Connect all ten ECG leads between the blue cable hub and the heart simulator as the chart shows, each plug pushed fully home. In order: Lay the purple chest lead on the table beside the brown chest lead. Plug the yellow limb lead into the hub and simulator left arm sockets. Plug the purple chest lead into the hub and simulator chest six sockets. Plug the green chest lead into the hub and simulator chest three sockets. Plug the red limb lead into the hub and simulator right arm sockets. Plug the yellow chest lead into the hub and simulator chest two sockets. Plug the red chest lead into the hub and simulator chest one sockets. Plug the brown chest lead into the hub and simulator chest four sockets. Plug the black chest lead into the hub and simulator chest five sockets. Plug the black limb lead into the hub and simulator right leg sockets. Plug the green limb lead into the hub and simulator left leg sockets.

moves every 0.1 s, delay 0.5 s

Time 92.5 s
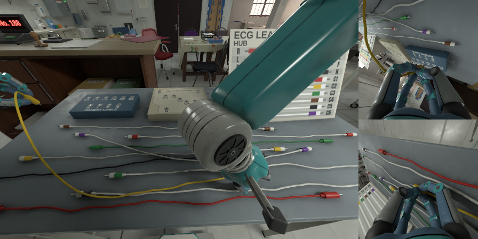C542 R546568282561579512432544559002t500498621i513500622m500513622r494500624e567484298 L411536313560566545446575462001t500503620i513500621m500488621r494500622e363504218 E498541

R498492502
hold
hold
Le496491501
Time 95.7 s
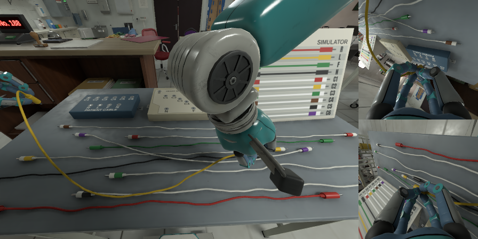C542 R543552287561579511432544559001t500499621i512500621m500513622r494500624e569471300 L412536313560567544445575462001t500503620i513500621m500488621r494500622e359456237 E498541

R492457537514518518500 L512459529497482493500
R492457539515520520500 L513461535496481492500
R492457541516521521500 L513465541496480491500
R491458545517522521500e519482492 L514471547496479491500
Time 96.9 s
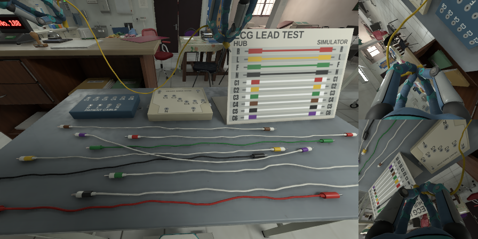C542 R531506336510592538495463593001t500499621i512500622m500513622r494500624e594446295 L425500356536561571508574433001t500503620i513500621m500488621r494500622e381427261 E498541

R496547527514517517500 L500540469497483493500t500482486i471500477m500528477r531500472e478539496
R500554514512514514500t500523479 L500525458498486494500t500484488i474500481m500525481r528500476e478523489
R503555505510512512500 L501516454498489496500e481513487
R506552495507507507500 L502516456499493497500e482516487
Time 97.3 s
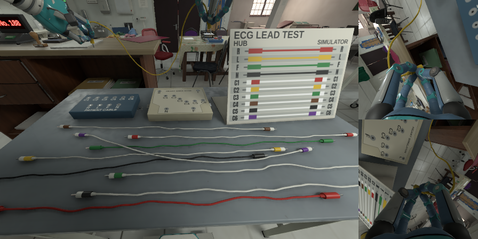C542 R525501361498581559538446575000t500500620i512500622m500513622r494500624e591449296 L428516371520562576538567436001t500502620i513500621m500488621r495500622e393436277 E498541

R508548488503503503500t500521482i468500472m500467472r537500463 L501521462e483525488
R506543489501501501500t500516488i474500481m500473480r531500473 L500527474500499500500e489530493
R503541493 L500532486e497530500
R501538497 L501533494
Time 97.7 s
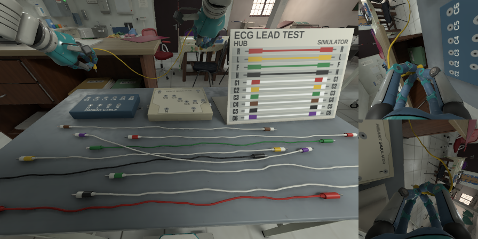C542 R524520373496568573566447552000t500500620i512500622m500513622r494500624e588465298 L428531357508564577558559444001t500502620i513500621m500488621r494500622e385451277 E498541

R500529498 L500526498e499526499
R500516498 L500515498e498520497
hold
hold
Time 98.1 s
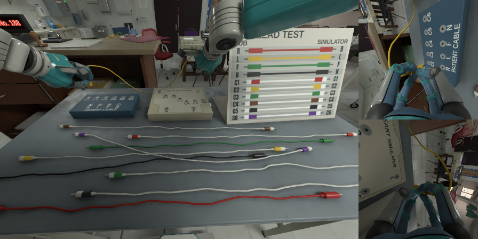C542 R527540370497564577572448547000t500500620i512500622m500513622r494500624e589479297 L428541344506564576562558447001t500503620i513500621m500488621r494500622e378459272 E498541

R501499499
hold
R498501499501500500500 L500501498500500499500
R495506500502500500500 L502506495501500498500
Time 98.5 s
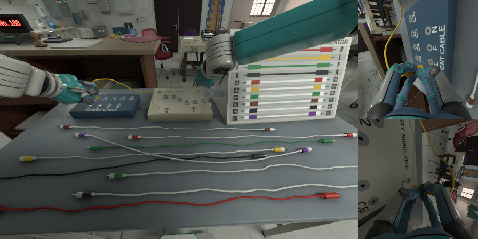C542 R527552370497564577571448547000t500500620i512500622m500513622r494500624e586488295 L428552343506564576562558447001t500503620i513500621m500488621r494500622e378471272 E498541

R494510501502500500500 L503509495502500498500e497516495
R498507502 L500506498e497514495
R502503502 L498503501e498510496
R504501502 L497501503
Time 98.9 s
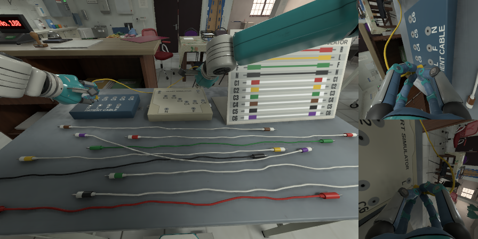C542 R527552370497564577571448547000t500500620i512500622m500513622r494500624e586488295 L428552343506564576562558446001t500503620i513500621m500488621r494500622e378471272 E498541

R503502502 L498502502
R502503501t500519484i471500476m500470476r534500468 L499502501
R502503501t500521482i468500472m500467472r537500463 L500502499
R502504500t500523479i465500468m500464468r539500458 L500503499t500483487i472500479m500527479r530500474
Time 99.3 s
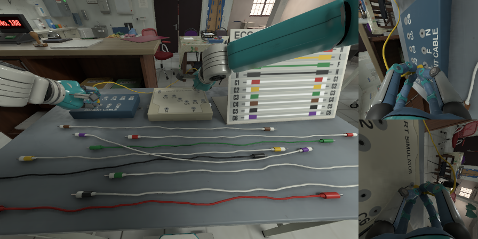C542 R526556371497563578571447546000t500500620i512500622m500513622r494500624e584491295 L428555342507563577563557447001t500503620i513500621m500488621r494500622e377476270 E498541

R501504500 L501504499t500481484i469500475m500530475r533500469
R501503500 Lt500478482i467500471m500533471r535500465
Lt500477480i465500469m500534469r536500462
L500500499
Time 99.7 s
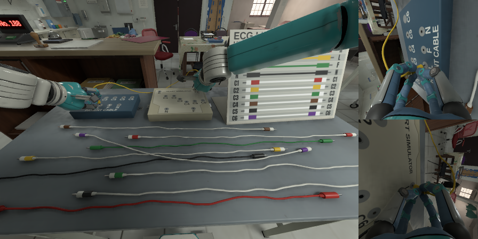C542 R526557372496563578571447546000t500500620i512500622m500513622r494500624e583492295 L428557343508563577563557447001t500503620i513500621m500488621r494500622e377478270 E498541

hold
R502504500 L500502499
R502507500 L500505499
R501510500 L500508499
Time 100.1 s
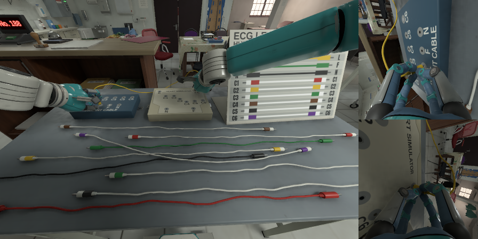C542 R526558372497562578571447546000t500500620i512500622m500513622r494500624e583493295 L428558343507563578563558448001t500502620i513500621m500488621r494500622e377479270 E498541

R501512500 L500511499
R502512500 L500511499
R502512500 L500509499
R502513500 L500510499
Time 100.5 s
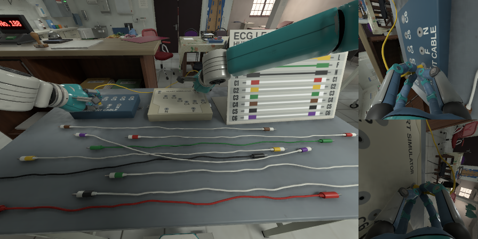C542 R526558372496562578571447545000t500500620i512500622m500513622r494500624e583493295 L428558343507562578563558448001t500502620i513500621m500488621r495500622e377479270 E498541

hold
hold
R502506500 L500505500t500478481i466500469r536500463
R502500500t500515486i471500477m500470476r531500470e502495502 L500500500t500485487i471500478m500528478r529500474
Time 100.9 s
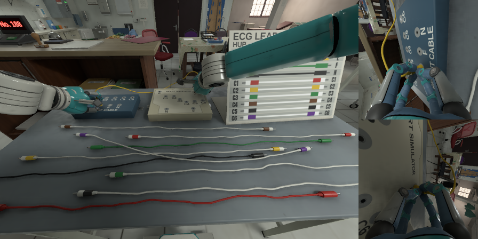C542 R526559372496561579571446545000t500500620i512500622m500513622r494500624e582495295 L428560344507561579563558449001t500502620i513500621m500488621r495500622e378482271 E498541

R502498500t500498497i488500492m500487492r510500489e502494502 L500499500t500501498i488500493m500511493r508500492
R502497500t500483503i504500501m500503501r490500499 L500498499t500515503i504500501m500495501r490500500
R502496499t500481504i507500501m500507501r487500500 L500497499t500516504i507500502m500492502r487500501
R501494498i508500502m500508502 L500494498i507500502m500492502
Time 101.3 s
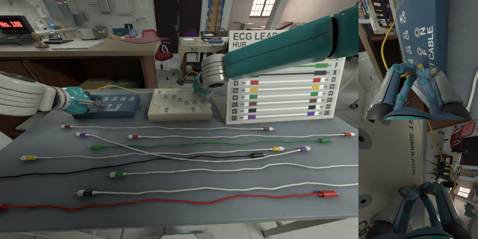C542 R526559372496561579571446545000t500500620i512500622m500513622r494500624e582495295 L428560344507561579563559449001t500502620i513500621m500488621r495500622e378482271 E498541

R501489495i507500501 L500488495i507500502m500492502e498490500
R501484489t500496501i507500501m500504501r495500501 L499483489t500504501r495500501
R501477482i502500500m500502500 L499478482t500503500i502500500m500498500
R500475478 L498476479
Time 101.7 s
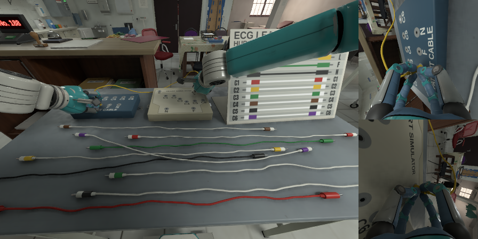C542 R526559371497563578571447546008t500492620i514500622m500514622r490500622e582493294 L428560343508563577563557447010t500510621i514500622m500487621r491500621e377480270 E498541

R500483485e510489501 L499483485
R500494494i499500500 Lr499500500
hold
hold
